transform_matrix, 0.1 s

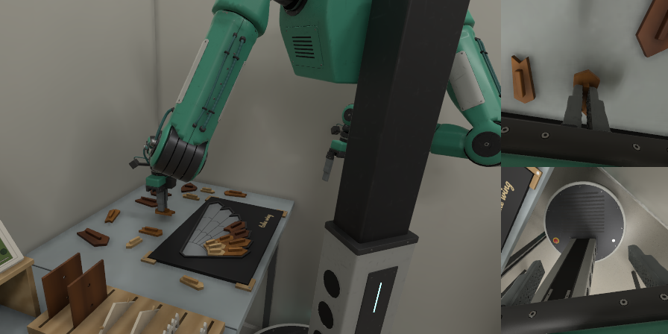R 177 -132 179, -3 15 -99, 11 -98 -16, 110. L 370 418 47, -1 0 -100, 77 -64 0, 7. Base. Camera -623 543 561, 86 -38 -34, -38 -92 7
right matrix: 0.993 0.115 -0.026 0.177 0.118 -0.981 0.154 -0.132 -0.008 -0.156 -0.988 0.179; gripper: 0.110
left matrix: 0.635 0.772 -0.006 0.370 0.772 -0.635 -0.002 0.418 -0.005 -0.004 -1.000 0.047; gripper: 0.007
base: 0.000 0.000 0.000

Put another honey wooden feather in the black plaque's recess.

right matrix: 0.993 0.115 -0.026 0.177 0.118 -0.981 0.155 -0.132 -0.007 -0.157 -0.988 0.179
left matrix: 0.765 0.644 -0.007 0.355 0.644 -0.765 -0.002 0.405 -0.007 -0.004 -1.000 0.066; gripper: 0.006
